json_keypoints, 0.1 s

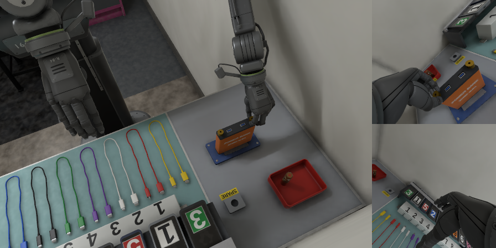R 468 74 379, 0 0 -100, 100 0 0, 81, tips 13 -10 103, 18 89 104, 3 90 105, -11 90 102, -24 88 86. L 491 441 129, -1 1 -100, -100 3 1, 9, tips 14 -28 104, 20 -50 105, 5 -50 105, -8 -34 51, -18 -33 46. Base. Camera 805 147 774, -50 16 -85, 39 92 -6
{"right": {"points": [468.8, 74.3, 499.4, 418.1, 74.2, 379.5, 518.7, 74.2, 379.2], "thumb": [12.5, -10.4, 103.3], "index": [17.8, 89.0, 104.3], "middle": [3.3, 89.6, 105.3], "ring": [-10.6, 89.9, 102.2], "little": [-23.7, 87.8, 85.8]}, "left": {"points": [493.0, 440.6, 248.8, 476.7, 441.7, 129.0, 505.9, 440.8, 128.6], "thumb": [13.7, -28.1, 104.3], "index": [19.8, -49.8, 105.2], "middle": [5.0, -50.1, 105.1], "ring": [-8.5, -33.7, 51.1], "little": [-17.5, -33.3, 46.3]}, "base": [0.0, 0.0, 0.000]}

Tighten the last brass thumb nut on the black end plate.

{"right": {"points": [468.7, 74.4, 499.3, 418.1, 74.4, 379.4, 518.7, 74.4, 379.1]}, "left": {"points": [493.1, 441.9, 248.7, 483.1, 448.1, 128.9, 500.4, 438.2, 128.6], "thumb": [12.7, -42.1, 99.3], "index": [18.8, -42.8, 102.3], "middle": [5.0, -43.1, 102.1], "ring": [-8.5, -33.8, 49.6], "little": [-17.6, -33.3, 44.8]}, "base": [0.0, -0.1, 0.000]}
